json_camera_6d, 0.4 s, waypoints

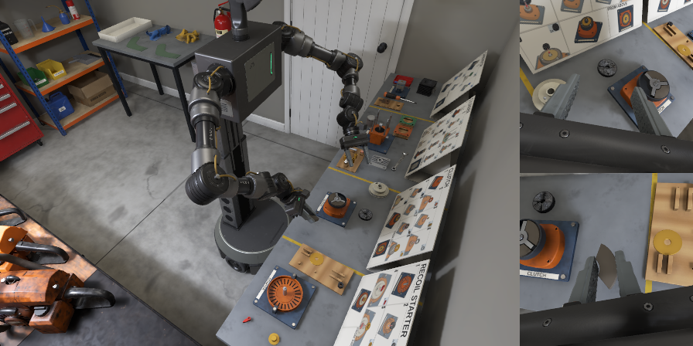R 203 172 1202, 69 62 38, -26 70 -67, 23. L 429 -46 1319, 20 96 -17, -98 19 -10, 66. Base. Camera 1100, -6 -70 -71
{"right": {"position": [0.203, 0.172, 1.202], "rotation": [0.678, -0.359, -0.641, -0.263, 0.696, -0.668], "gripper": 0.023}, "left": {"position": [0.429, -0.046, 1.319], "rotation": [0.067, -0.186, -0.980, -0.977, 0.189, -0.103], "gripper": 0.066}, "base": [0.000, 0.000, 0.000]}

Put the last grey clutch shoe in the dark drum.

{"right": {"position": [0.221, 0.171, 1.196], "rotation": [0.704, -0.528, -0.476, 0.054, 0.707, -0.705], "gripper": 0.000}, "left": {"position": [0.429, -0.046, 1.320], "rotation": [0.067, -0.186, -0.980, -0.977, 0.188, -0.103], "gripper": 0.066}, "base": [0.000, 0.000, 0.000]}
